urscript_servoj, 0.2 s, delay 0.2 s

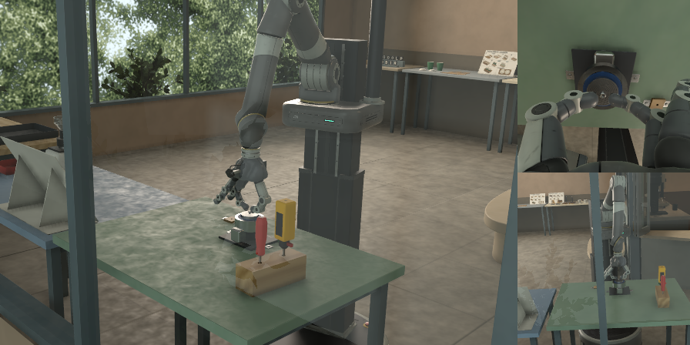R joints -4 44 -10 127 31 14 65, 457 -40 899, 0 0 -100, -27 -96 0, 15, tips 0 -21 158, 30 121 160, 0 18 160, -30 122 159. Torso joints 916. Camera 2114 914 1529, -84 -47 -26, -49 87 2
servoj([-0.0656, 0.7638, -0.1742, 2.2163, 0.5419, 0.2418, 1.1293])
rq_move(229)
set_thumb([0.000, -0.021, 0.158])
set_index([0.030, 0.121, 0.160])
set_middle([0.000, 0.018, 0.160])
set_ring([-0.030, 0.122, 0.159])
set_torso([0.916])

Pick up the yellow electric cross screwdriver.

servoj([-0.1369, 0.6695, -0.2555, 2.2455, 0.4868, 0.3361, 1.1412])
set_index([0.030, 0.125, 0.157])
set_ring([-0.030, 0.125, 0.157])
